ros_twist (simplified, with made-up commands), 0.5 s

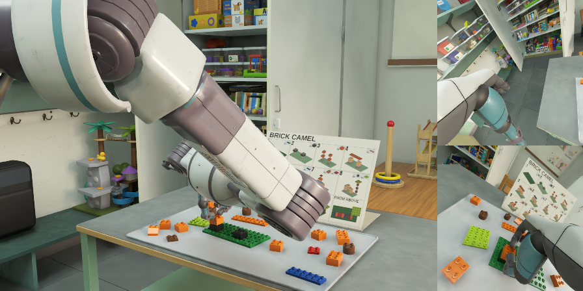R 732 -188 51, 5 -5 -100, 84 -54 7, 7, tips 24 38 133, 27 76 136, 9 56 79. L 683 236 465, 0 0 -100, -93 -37 0, 119, tips 22 14 152, 30 -130 154, 6 -130 154. Camera -559 -514 522, 96 23 -18, 24 -97 -1

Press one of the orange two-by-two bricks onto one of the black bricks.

right_twist: {linear: {x: -0.002, y: 0.000, z: -0.034}, angular: {x: 0.03, y: 0.02, z: 0.00}}
right_gripper: {position: 0.000}
right_thumb: {thumb_x: 0.000, thumb_y: 0.000, thumb_z: 0.000}
right_index: {index_x: 0.000, index_y: 0.000, index_z: 0.000}
right_middle: {middle_x: 0.000, middle_y: 0.000, middle_z: 0.000}
left_twist: {linear: {x: 0.000, y: 0.000, z: 0.000}, angular: {x: 0.00, y: 0.00, z: 0.00}}
left_gripper: {position: 0.119}
left_thumb: {thumb_x: 0.000, thumb_y: 0.000, thumb_z: 0.000}
left_index: {index_x: 0.000, index_y: 0.000, index_z: 0.000}
left_middle: {middle_x: 0.000, middle_y: 0.000, middle_z: 0.000}
